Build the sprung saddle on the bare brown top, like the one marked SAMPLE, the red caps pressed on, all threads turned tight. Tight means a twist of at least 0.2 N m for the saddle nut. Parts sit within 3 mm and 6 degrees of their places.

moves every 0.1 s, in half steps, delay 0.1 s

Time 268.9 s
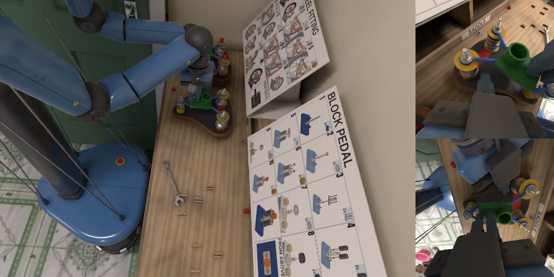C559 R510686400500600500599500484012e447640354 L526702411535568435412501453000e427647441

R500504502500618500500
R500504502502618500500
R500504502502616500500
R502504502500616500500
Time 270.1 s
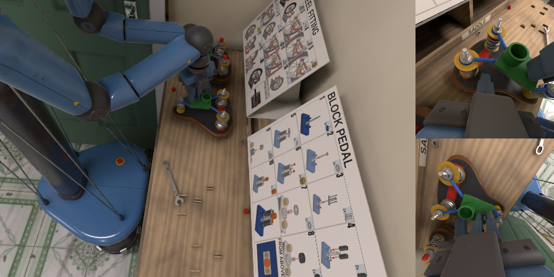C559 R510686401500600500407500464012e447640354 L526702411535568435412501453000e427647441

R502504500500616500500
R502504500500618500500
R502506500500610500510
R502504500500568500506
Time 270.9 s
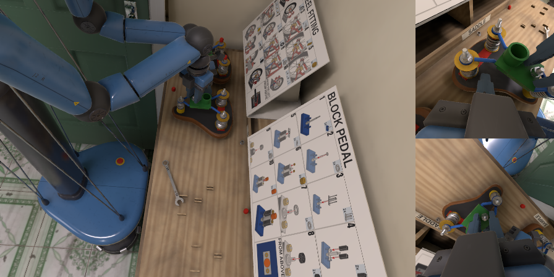C559 R511687401500600500423500564018e447640355 L526702411535568435412501453000e427647441

R500500500
hold
hold
hold
R502500500500452500500
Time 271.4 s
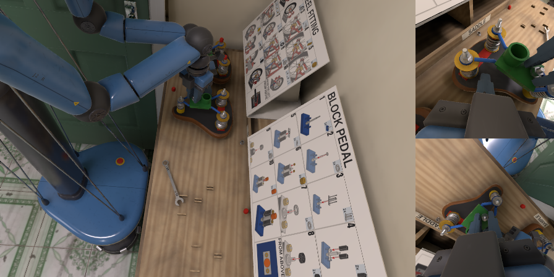C559 R511687401500600500423500564018e447640354 L526702411535568435412501453000e427647441

R500500500500402500500
R500500500500384500500
R500500500500382500500
R502500500500382500500
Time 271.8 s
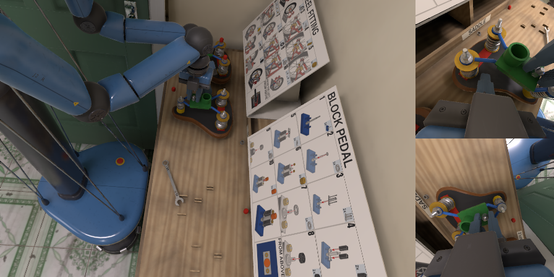C559 R511687401501600500400501500018e447640354 L526702411535568435412501453000e427647441

R502500500500382500500
R502500502498382502500
R500500500498382500500
R500500500500382500500
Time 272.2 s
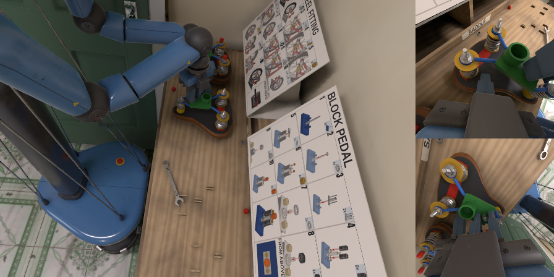C559 R511686401500600500437500422018e447640354 L526702411535568435412501453000e427647441

R500502500500382500500
R502500500500382500500
R502500500498382500500
R502500500498382500500
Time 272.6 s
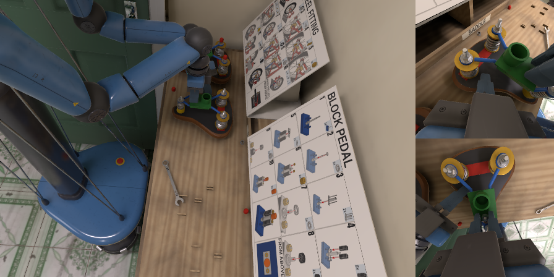C559 R511686401501600500521500402018e447640354 L526702411535568435412501453000e427647441

R500500500498382502500
R500500500500382502500
R500500500500382500500
R500500500500382500500
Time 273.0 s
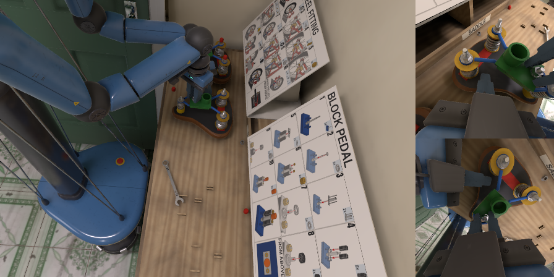C559 R511686401500600500589500455018e447640354 L526702411535568435412501453000e427647441

R500500500500382500500
R502500500500382500500
R502500500500382500500
R502500500498382500500
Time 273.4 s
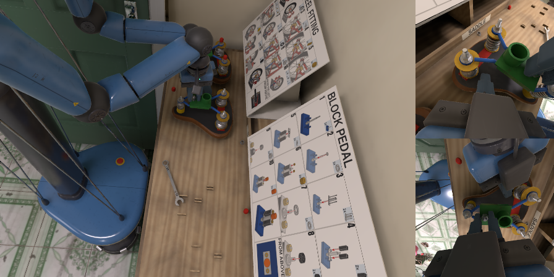C559 R511686401500600500591500541018e447640354 L526702411535568435412501453000e427647441

R500500500498382500500
R500500502500382500500
R500500500500380500500
R500500500500380500500
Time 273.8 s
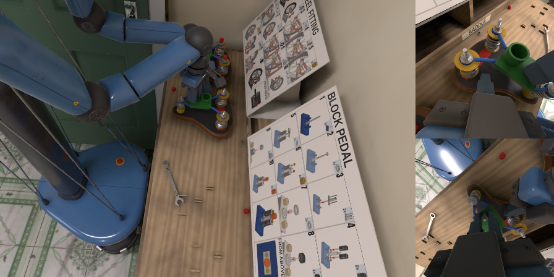C559 R511686401500600500525500597018e447640354 L526702411535568435412501453000e427647441

R502500500500390500489
R502500500500432500500
R502500500500476500500
hold
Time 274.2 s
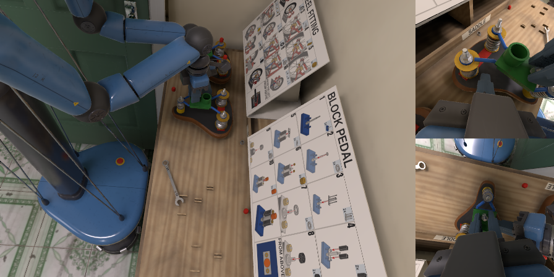C559 R511686401501600500462500593018e447640354 L526702411535568435412501453000e427647441

hold
hold
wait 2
R500500500500550500500
R500500500500600500500
